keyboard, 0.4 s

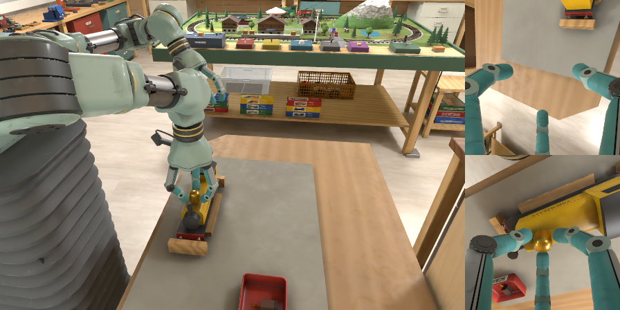R -90 464 552, 0 100 0, 87 0 49, 31, tips 0 -24 146, 20 12 146, -20 12 147. L -71 369 830, 46 83 -30, -82 28 -50, 83, tips 0 50 147, 42 -25 146, -43 -25 146. Base. Camera 574, -1 55 84, 100 1 0

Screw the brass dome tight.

R> e3 x23 thumb 0 6 0 index -6 -3 0 middle 8 -5 -1
